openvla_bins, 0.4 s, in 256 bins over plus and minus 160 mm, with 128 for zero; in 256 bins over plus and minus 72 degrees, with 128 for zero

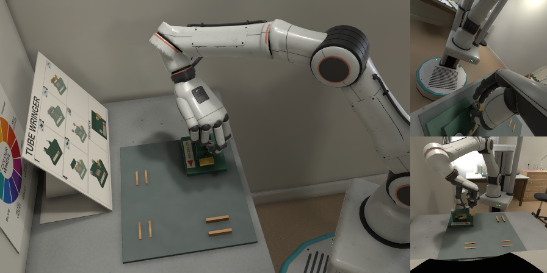R 13 10 1130, 1 70 72, 60 57 -56, 28, tips 21 42 176, 33 90 178, 9 92 178, -14 58 86, -31 57 78. Base. Camera 934, -2 -70 -72

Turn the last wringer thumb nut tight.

126 128 127 127 81 79 55 128 128 128 128 129 128 128 128 128 128 127 132 129 127 133 128 128 128
